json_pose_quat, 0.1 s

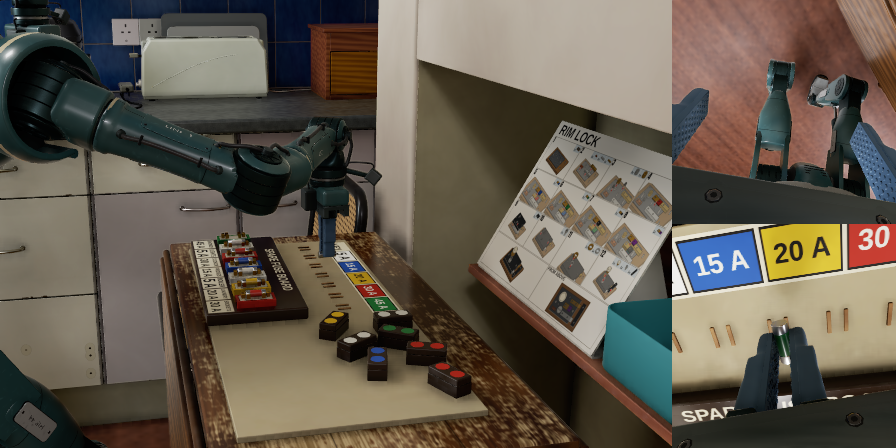R 517 -366 813, 0 0 -100, -58 -81 0, 10. L 311 167 1076, 0 0 -100, 0 -100 0, 110. Base. Camera -701 -1288 1294, 77 57 -27, 60 -80 1
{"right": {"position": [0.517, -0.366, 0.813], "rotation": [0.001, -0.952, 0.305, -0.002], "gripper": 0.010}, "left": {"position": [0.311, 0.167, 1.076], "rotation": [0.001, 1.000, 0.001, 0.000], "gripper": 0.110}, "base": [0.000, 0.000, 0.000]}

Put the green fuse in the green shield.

{"right": {"position": [0.517, -0.319, 0.833], "rotation": [0.000, -0.950, 0.313, -0.002], "gripper": 0.008}}
